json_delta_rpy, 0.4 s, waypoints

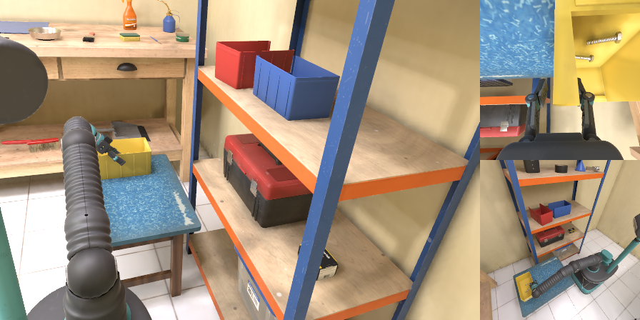R 817 -161 499, 0 -68 -73, 100 1 0, 46. Camera -686 -4 1324, 79 -39 -47, -39 -91 11

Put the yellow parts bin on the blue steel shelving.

{"arm": {"position": {"x": 0.3, "y": -2.4, "z": -5.0}, "rotation": {"roll": 0.0, "pitch": -0.1, "yaw": 0.1}, "grip": 0.22}}
